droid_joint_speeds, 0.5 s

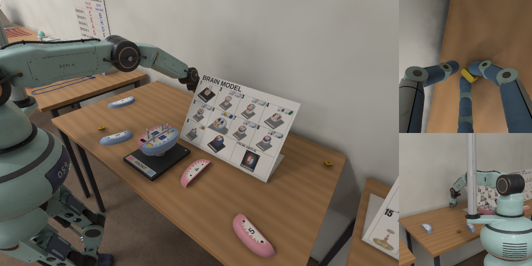R joints -36 80 38 -25 22 -150, 680 475 25, 56 26 -79, -72 -33 -61, 16, tips 0 -19 146, 12 7 146, -13 7 147. Torso joints 311. Base. Camera 437 -564 598, 14 80 -58, 99 -14 4

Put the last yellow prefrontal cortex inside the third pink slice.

[-0.07, -0.51, 0.89, -0.83, -0.28, 0.91, 1.00, 0.000, 0.000, 0.000, 0.000, 0.000, 0.000, 0.000, 0.000, 0.000, 0.000, 0.000, 0.000, 0.000]
